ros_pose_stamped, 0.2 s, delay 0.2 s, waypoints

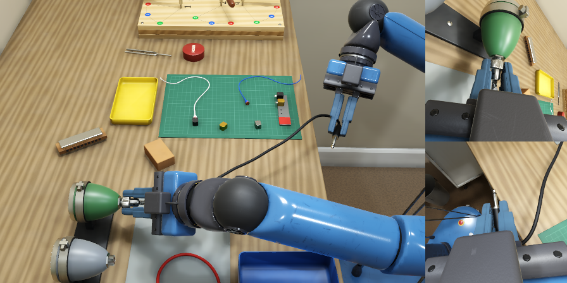R 326 -114 82, 30 70 -64, 92 -40 0, 11. L 701 43 73, 74 -45 -50, -6 -79 62, 18. Base. Camera 594 554 709, -3 -71 -70, -100 4 0
right_pose: {position: {x: 0.3264, y: -0.1140, z: 0.0816}, orientation: {x: -0.758, y: -0.498, z: -0.353, w: 0.231}}
right_gripper: {position: 0.0115}
left_pose: {position: {x: 0.7012, y: 0.0425, z: 0.0728}, orientation: {x: 0.860, y: 0.106, z: 0.390, w: 0.310}}
left_gripper: {position: 0.0179}
base: {forward: 0.0000, left: 0.0000, turn_left: 0.000}

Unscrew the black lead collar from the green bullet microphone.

right_pose: {position: {x: 0.3265, y: -0.1153, z: 0.0814}, orientation: {x: -0.762, y: -0.490, z: -0.355, w: 0.232}}
right_gripper: {position: 0.0000}
left_pose: {position: {x: 0.7004, y: 0.0402, z: 0.0715}, orientation: {x: 0.742, y: 0.225, z: 0.323, w: 0.543}}
left_gripper: {position: 0.0079}
base: {forward: 0.0003, left: -0.0003, turn_left: -0.001}
